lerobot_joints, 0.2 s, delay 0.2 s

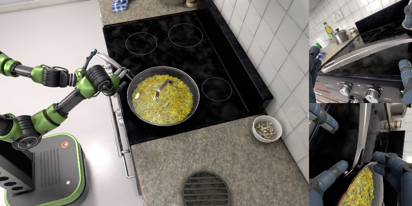R joints -16 13 103 11 -99 -24, 617 19 979, 61 62 -50, 38 32 87, 42, tips 0 -30 146, 12 29 147, -12 29 147. L joints -35 -17 113 -44 -37 114, 531 114 985, 89 46 -2, 39 -77 -50, 126, tips 0 75 145, 12 -74 147, -12 -74 147. Torso joints 650. Camera 549 -731 1901, 15 53 -84, 97 -26 1
{"right_j1.pos": -16.3, "right_j2.pos": 12.8, "right_j3.pos": 103.4, "right_j4.pos": 11.2, "right_j5.pos": -99.0, "right_j6.pos": -23.9, "right_grip.pos": 33, "right_thumb_x.pos": 0.0, "right_thumb_y.pos": -30.0, "right_thumb_z.pos": 145.5, "right_index_x.pos": 11.5, "right_index_y.pos": 28.8, "right_index_z.pos": 146.6, "right_middle_x.pos": -11.5, "right_middle_y.pos": 28.8, "right_middle_z.pos": 146.6, "left_j1.pos": -34.8, "left_j2.pos": -16.8, "left_j3.pos": 113.4, "left_j4.pos": -44.1, "left_j5.pos": -36.6, "left_j6.pos": 114.1, "left_grip.pos": 100, "left_thumb_x.pos": 0.0, "left_thumb_y.pos": 75.2, "left_thumb_z.pos": 145.4, "left_index_x.pos": 11.5, "left_index_y.pos": -74.1, "left_index_z.pos": 146.5, "left_middle_x.pos": -11.5, "left_middle_y.pos": -74.1, "left_middle_z.pos": 146.5, "t1.pos": 650.3}

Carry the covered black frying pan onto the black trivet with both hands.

{"right_j1.pos": -18.5, "right_j2.pos": 17.0, "right_j3.pos": 93.4, "right_j4.pos": 10.4, "right_j5.pos": -92.8, "right_j6.pos": -22.9, "right_grip.pos": 34, "right_thumb_x.pos": 0.0, "right_thumb_y.pos": -30.4, "right_thumb_z.pos": 145.0, "right_index_x.pos": 11.5, "right_index_y.pos": 29.4, "right_index_z.pos": 146.7, "right_middle_x.pos": -11.5, "right_middle_y.pos": 29.4, "right_middle_z.pos": 146.7, "left_j1.pos": -26.0, "left_j2.pos": -12.7, "left_j3.pos": 110.1, "left_j4.pos": -30.9, "left_j5.pos": -31.9, "left_j6.pos": 99.8, "left_grip.pos": 100, "left_thumb_x.pos": 0.0, "left_thumb_y.pos": 75.2, "left_thumb_z.pos": 145.4, "left_index_x.pos": 11.5, "left_index_y.pos": -74.1, "left_index_z.pos": 146.5, "left_middle_x.pos": -11.5, "left_middle_y.pos": -74.1, "left_middle_z.pos": 146.5, "t1.pos": 650.3}
